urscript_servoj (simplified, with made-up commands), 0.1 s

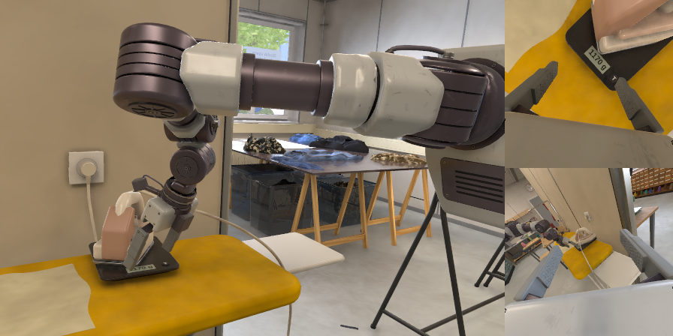R joints 65 91 -75 134 2 14 -87, 453 -193 346, 54 84 -7, 82 -54 -19, 104. L joints 99 64 -116 109 -64 -27 -19, 516 435 69, 38 22 -90, 50 -87 -1, 104. Torso joints 791. Camera -233 689 398, 82 -54 -18, -54 -84 6
right: servoj([1.1265, 1.5956, -1.3047, 2.3457, 0.0335, 0.2457, -1.5243])
right: rq_move(0)
left: servoj([1.7283, 1.1243, -2.0287, 1.9022, -1.1118, -0.4746, -0.3307])
left: rq_move(1)
set_torso([0.791])

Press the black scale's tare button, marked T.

left: servoj([1.7225, 1.1248, -2.0289, 1.9038, -1.1075, -0.4804, -0.3249])
